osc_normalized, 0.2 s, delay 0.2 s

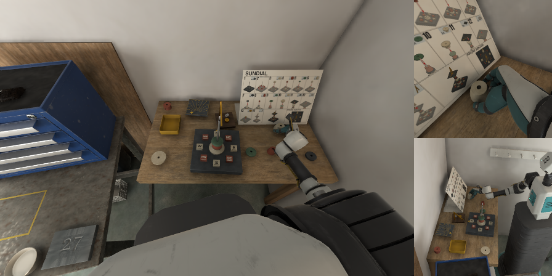R 456 -558 30, 66 11 -74, 17 -99 0, 34, tips 15 12 125, 15 79 125, 7 44 73, -10 40 65, -22 40 58. Base. Camera 61 -23 679, 55 -14 -82, -25 -97 0

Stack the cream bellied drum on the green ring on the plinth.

[0.007, 0.007, 0.124, 0.000, 0.000, 0.000, 0.61, 0.003, 0.008, 0.000, 0.003, -0.006, 0.000, 0.000, 0.000, -0.007, 0.000, 0.000, -0.008, -0.001, 0.003, -0.007, 0.000, 0.000, 0.000]
